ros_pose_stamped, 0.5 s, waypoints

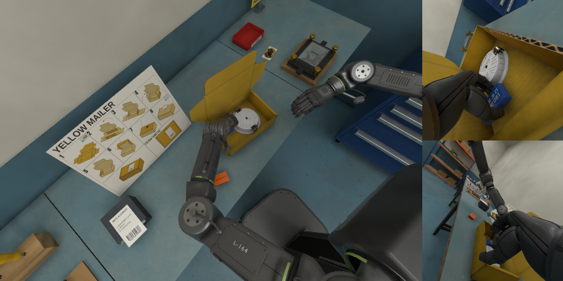R 398 -177 166, 9 43 -90, 19 88 44, 50, tips 12 8 104, 18 70 105, 3 71 105, -10 70 103, -23 73 92. L 573 21 21, 33 0 -94, -2 100 -1, 36, tips 12 -15 105, 17 -64 106, 4 -64 106, -10 -61 101, -23 -59 92. Base. Camera 298 289 800, 32 -21 -93, -60 -80 -3
right_pose: {position: {x: 0.3984, y: -0.1775, z: 0.1662}, orientation: {x: 0.102, y: 0.969, z: 0.225, w: 0.021}}
right_gripper: {position: 0.0496}
right_thumb: {thumb_x: 0.0123, thumb_y: 0.0084, thumb_z: 0.1044}
right_index: {index_x: 0.0180, index_y: 0.0704, index_z: 0.1054}
right_middle: {middle_x: 0.0034, middle_y: 0.0708, middle_z: 0.1052}
right_ring: {ring_x: -0.0101, ring_y: 0.0704, ring_z: 0.1026}
right_little: {little_x: -0.0227, little_y: 0.0729, little_z: 0.0920}
left_pose: {position: {x: 0.5725, y: 0.0210, z: 0.0210}, orientation: {x: -0.012, y: 0.985, z: -0.003, w: 0.170}}
left_gripper: {position: 0.0363}
left_thumb: {thumb_x: 0.0123, thumb_y: -0.0152, thumb_z: 0.1046}
left_index: {index_x: 0.0171, index_y: -0.0643, index_z: 0.1057}
left_middle: {middle_x: 0.0037, middle_y: -0.0640, middle_z: 0.1059}
left_ring: {ring_x: -0.0100, ring_y: -0.0605, ring_z: 0.1009}
left_little: {little_x: -0.0233, little_y: -0.0593, little_z: 0.0917}
base: {forward: 0.0000, left: 0.0000, turn_left: 0.000}

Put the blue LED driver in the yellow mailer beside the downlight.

right_pose: {position: {x: 0.3990, y: -0.1775, z: 0.1660}, orientation: {x: 0.102, y: 0.969, z: 0.224, w: 0.021}}
right_gripper: {position: 0.0492}
right_ring: {ring_x: -0.0101, ring_y: 0.0706, ring_z: 0.1026}
left_pose: {position: {x: 0.5724, y: 0.0223, z: 0.0178}, orientation: {x: -0.012, y: 0.986, z: 0.001, w: 0.164}}
left_gripper: {position: 0.0494}
left_thumb: {thumb_x: 0.0125, thumb_y: -0.0056, thumb_z: 0.1046}
left_index: {index_x: 0.0171, index_y: -0.0719, index_z: 0.1056}
left_middle: {middle_x: 0.0037, middle_y: -0.0717, middle_z: 0.1059}
left_ring: {ring_x: -0.0101, ring_y: -0.0709, ring_z: 0.1010}
left_little: {little_x: -0.0232, little_y: -0.0710, little_z: 0.0918}
base: {forward: -0.0001, left: 0.0002, turn_left: 0.000}
